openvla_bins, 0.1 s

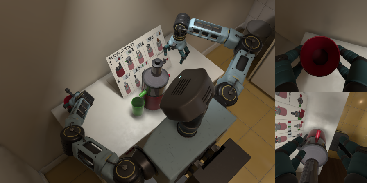R 197 -190 1282, -1 53 85, 82 49 -30, 78, tips 19 -47 131, 19 47 131, -19 47 131, -19 -47 131. L -374 62 1392, -53 11 84, 56 -70 44, 64, tips 19 38 131, 19 -42 131, -19 -42 131, -19 36 131. Base. Camera 1337, 1 -53 -85

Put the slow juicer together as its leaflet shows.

128 128 128 128 128 128 179 128 128 128 128 128 128 128 128 128 128 128 128 142 138 120 128 121 117 112 128 128 128 128 128 128 128 128 128 128 128 128 128 128 128
